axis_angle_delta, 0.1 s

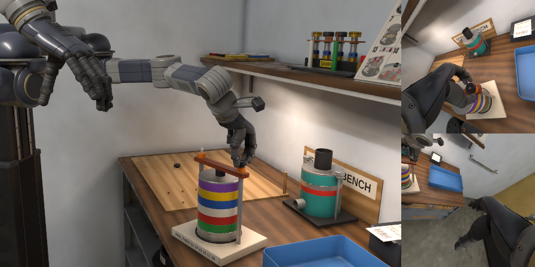R 340 -430 474, 0 0 -100, 100 0 0, 96, tips 15 -12 123, 21 106 124, 4 106 125, -13 107 122, -28 104 102. L 601 -52 272, 0 1 -100, -42 -91 -1, 33, tips 15 -23 124, 24 -70 125, 6 -71 125, -10 -41 66, -21 -39 60. Base. Camera 683 -1071 589, -18 95 -24, 98 19 2

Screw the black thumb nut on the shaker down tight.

right position: 0.0 -0.1 0.0; thumb: 0.0 0.0 0.0
left position: 0.1 -0.1 -0.1; rotation: -0.24 0.19 -0.95 1.6; gripper: 1.9; thumb: 0.0 -0.9 0.0; index: 0.0 0.5 0.0; middle: 0.0 0.8 0.0; ring: 0.0 0.0 0.0; little: 0.0 0.0 0.0
base: 0.0 0.0 0.0
